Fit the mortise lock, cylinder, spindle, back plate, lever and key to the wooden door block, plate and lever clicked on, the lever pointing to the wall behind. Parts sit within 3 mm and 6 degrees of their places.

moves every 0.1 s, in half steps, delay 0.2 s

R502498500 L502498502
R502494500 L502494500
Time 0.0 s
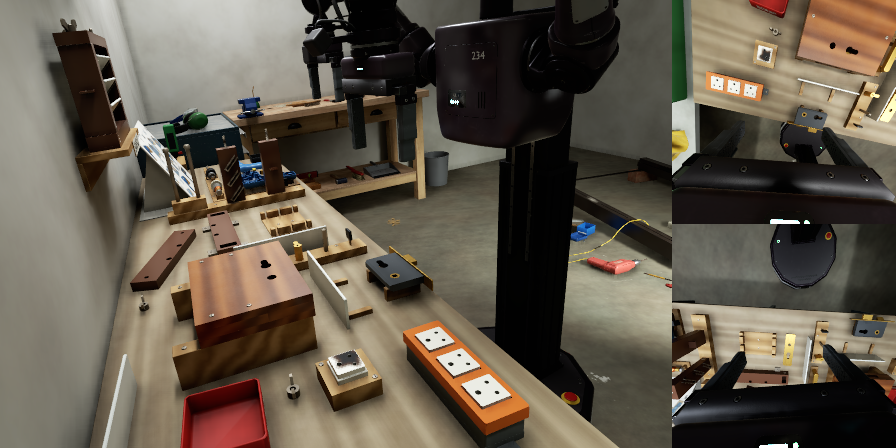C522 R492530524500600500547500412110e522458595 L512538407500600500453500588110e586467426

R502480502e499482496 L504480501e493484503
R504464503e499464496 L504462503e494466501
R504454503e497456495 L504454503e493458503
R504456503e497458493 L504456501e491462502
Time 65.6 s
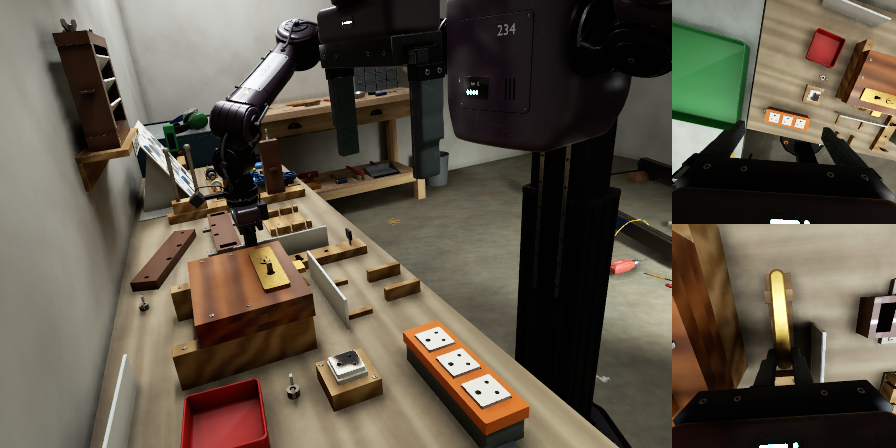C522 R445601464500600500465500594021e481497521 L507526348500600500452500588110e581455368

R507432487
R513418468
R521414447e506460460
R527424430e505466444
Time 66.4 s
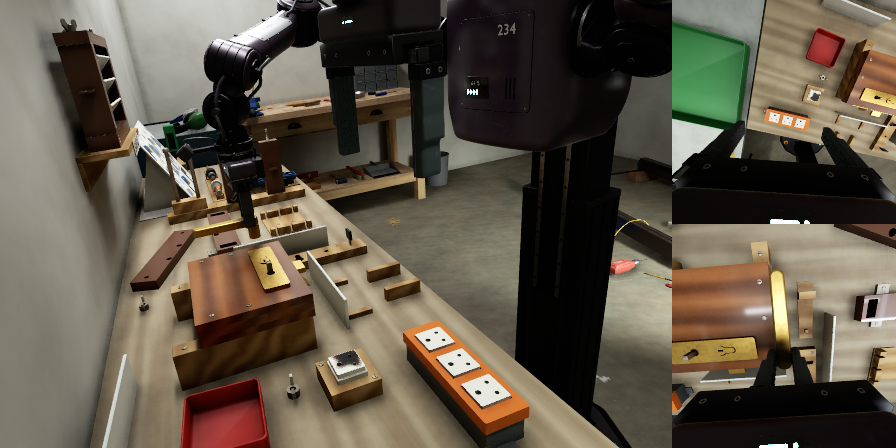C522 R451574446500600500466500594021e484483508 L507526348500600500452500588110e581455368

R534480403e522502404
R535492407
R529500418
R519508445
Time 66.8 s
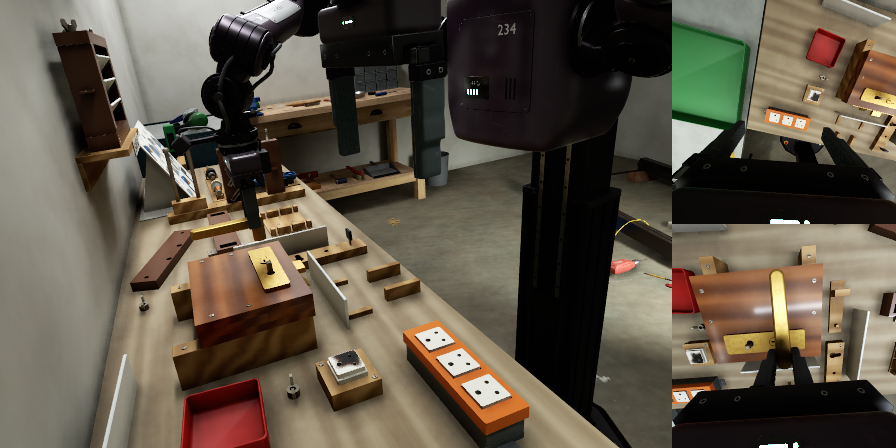C522 R458568424500600500466500594021e489481488 L508526348500600500452500588110e581455368

R512512472
R506508493
hold
R501498504
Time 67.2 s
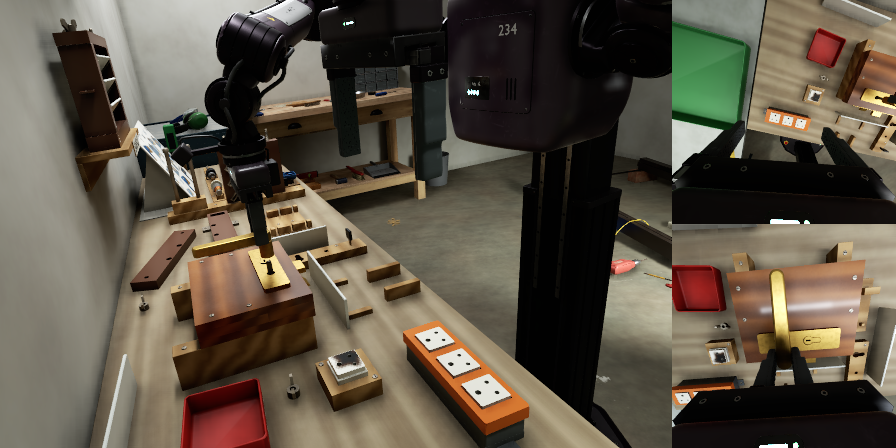C522 R462570412500600500466500594021e491484480 L508526347500600500452500588110e582455368

hold
hold
hold
R501498506
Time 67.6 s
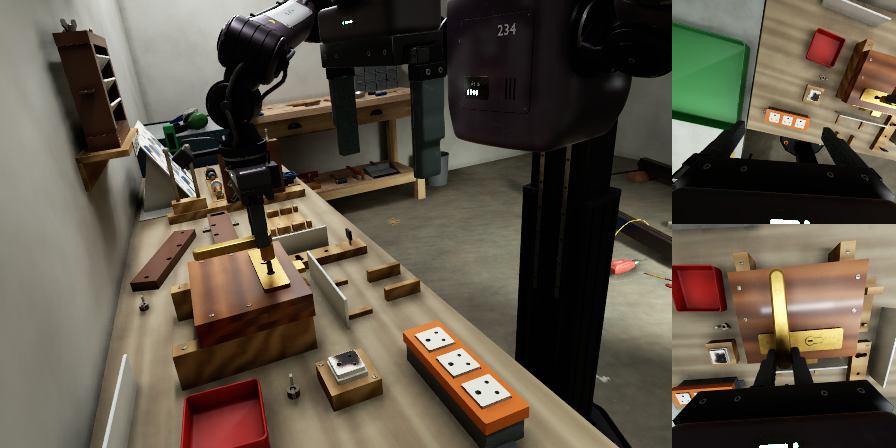C522 R462570412500600500466500594021e491484480 L508526348500600500452500588110e582455368

hold
hold
hold
hold
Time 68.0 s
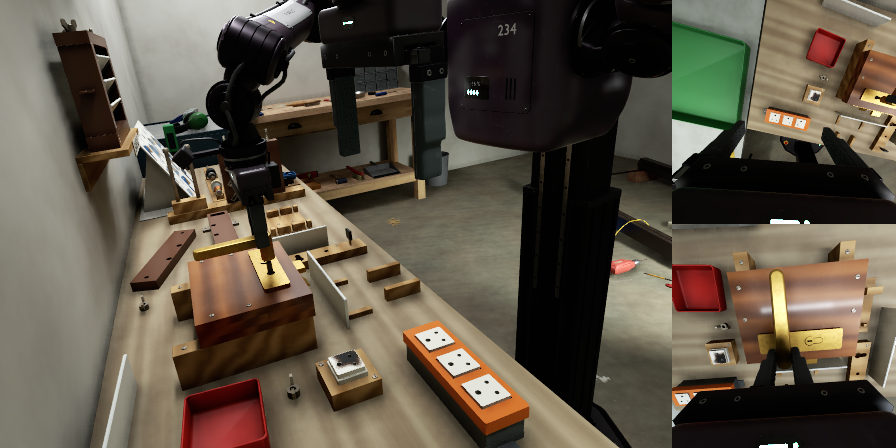C522 R462571413500600500466500594021e491484481 L508526348500600500452500588110e582455368

R501500504
R501504504
R501508504
R502510502
R502510502
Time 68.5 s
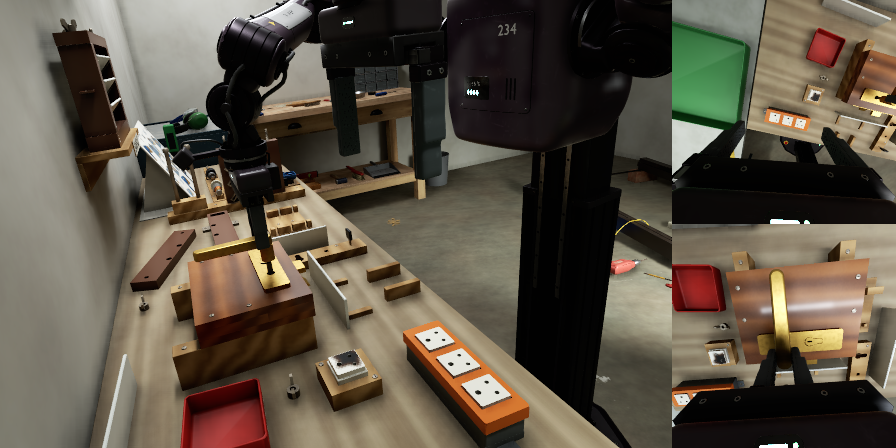C522 R462572413500600500466500594021e491485481 L508526348500600500452500588110e582455368

R503508505
R503508505
R504510503
R502510502
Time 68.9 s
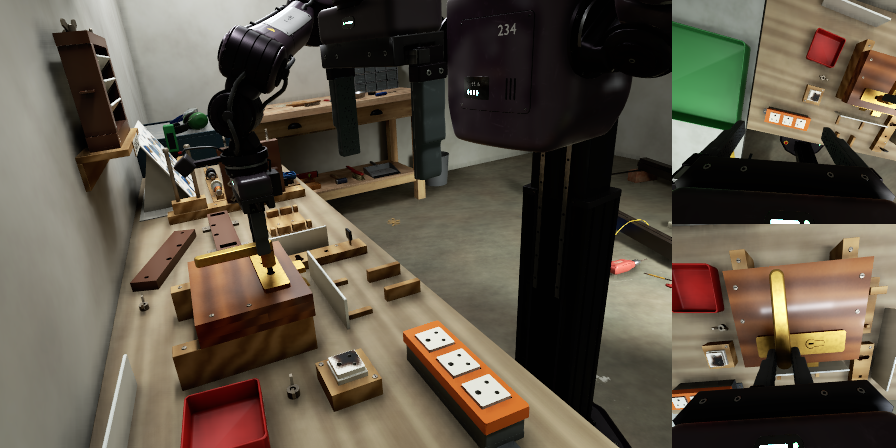C522 R462574413500600500466500594021e491486480 L508526348500600500452500588110e582455368

R501508504
R501508504
R502506502
R502504502
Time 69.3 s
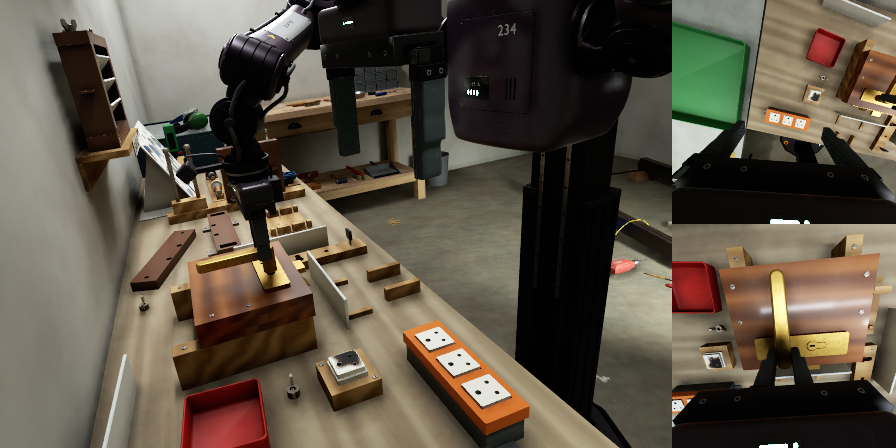C522 R462577413500600500466500594021e490487480 L508526348500600500452500588110e582455368

hold
hold
R501506504
R501512504
R501518504
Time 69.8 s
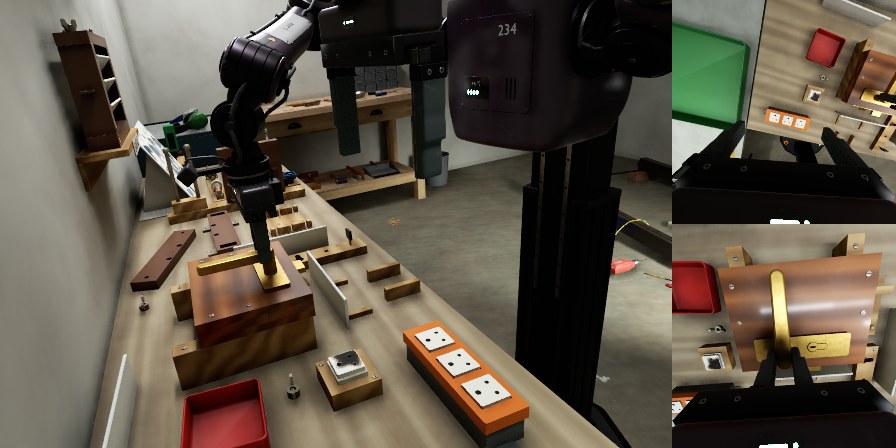C522 R462577413500600500466500594021e490488480 L508526348500600500452500588110e581455368

R502522502
R502522502
hold
R502522502500500500500
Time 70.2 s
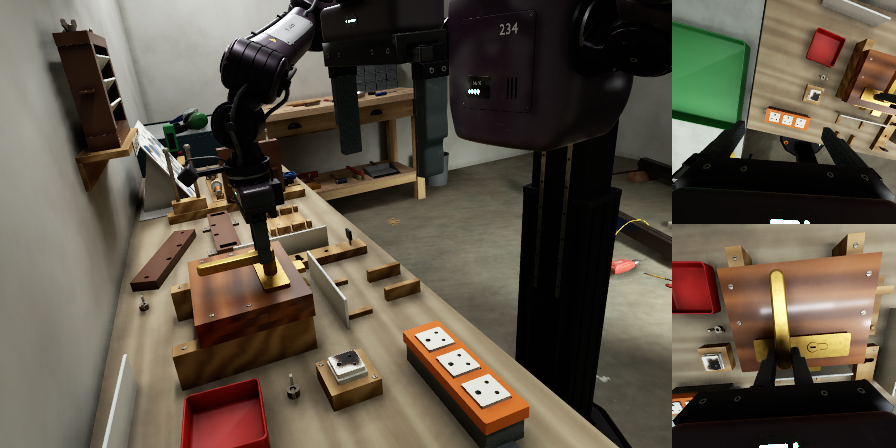C522 R462578413500600500466500594021e490488479 L508526348500600500452500588110e581455368

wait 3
R502508502
R502496502
R502494502
hold
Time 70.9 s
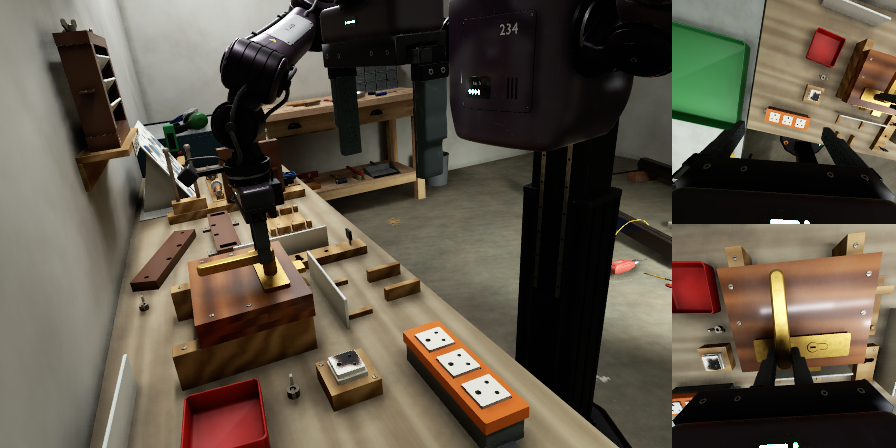C522 R462578413500600500466500594021e490488480 L508526348500600500452500588110e581456368

hold
hold
hold
R502496502500500500511
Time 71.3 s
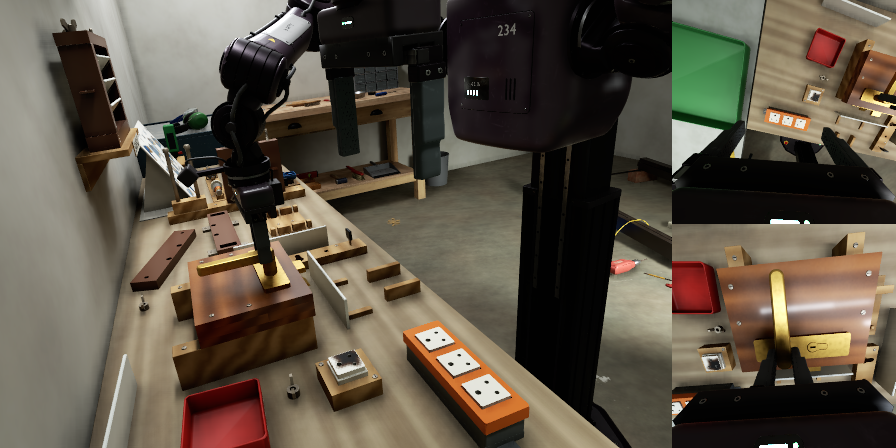C522 R462578413500600500466500594021e490488480 L508526348500600500452500588110e581455368

R502498502
hold
hold
hold
hold
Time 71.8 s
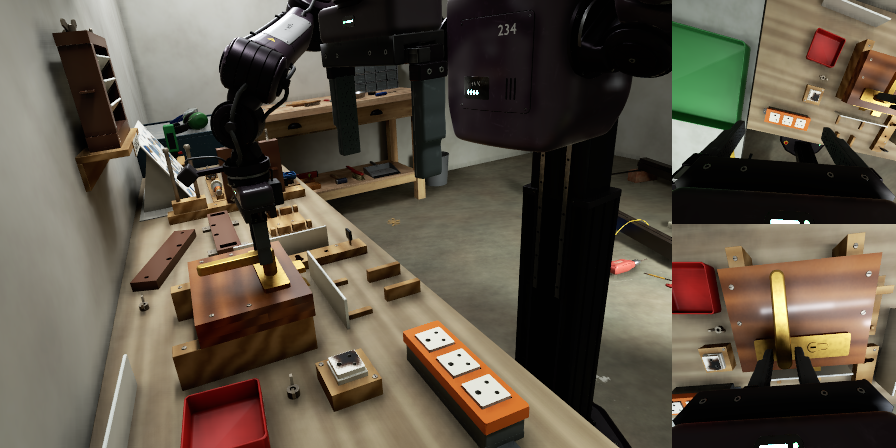C522 R462577413500600500466500594032e490488480 L508526348500600500452500588110e581455368

R503500505
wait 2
R502494502
R502486502
R501478504
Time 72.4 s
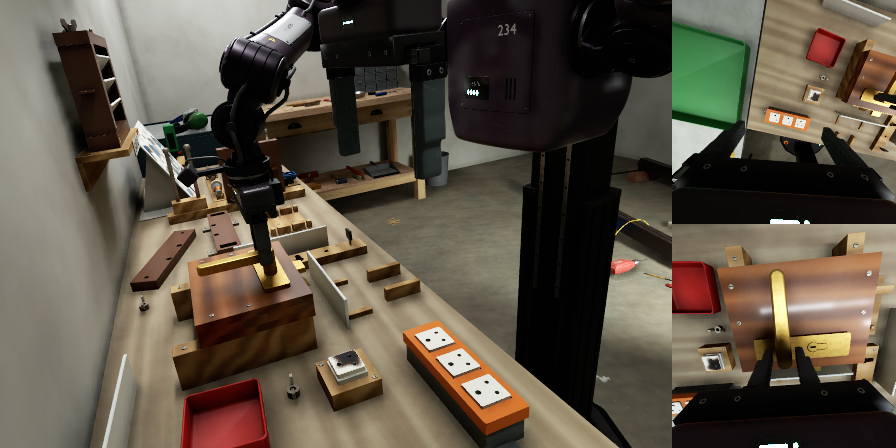C522 R462577413500600500466500594032e490488480 L508526348500600500452500588110e581455368

R503474507500502500500
R504476511500510500500
R509482516500520500497e500486508
R516488530500528500500e493486525
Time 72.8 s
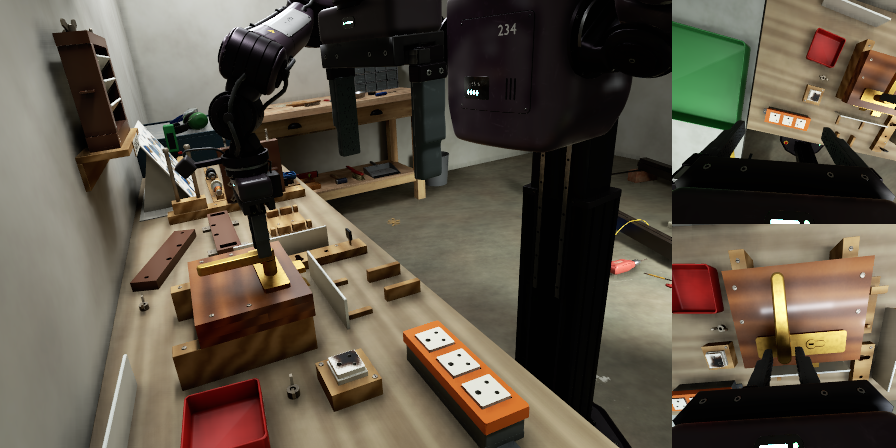C522 R462573413500600500468500595032e490485481 L508526348500600500452500588110e581455368

R522492543500532500500e488484540
R526498554500534500500e486486550
R529502557500534500500e485494554
R531508559500534500500e484502558
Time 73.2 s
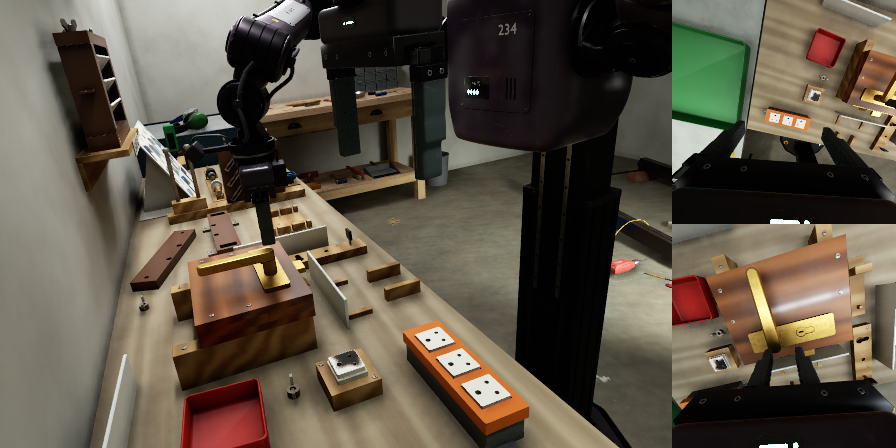C522 R466571420500600500489500599029e488481491 L508526348500600500452500588110e582455368

R530510561500536500500e486504560
R532510564500536498500e493494556
R534512564500534498500e495496554
R533514566500534500500e494504558
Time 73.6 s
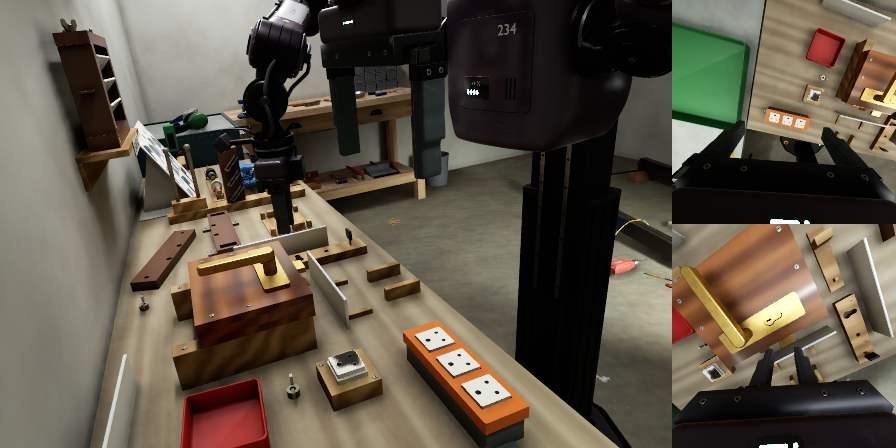C522 R472573433499600500516500599029e485480505 L508526348500600500452500588110e581455368

R533516566500534500500
R533518566500536498500
R534518564500536498500
R532520564500534500500
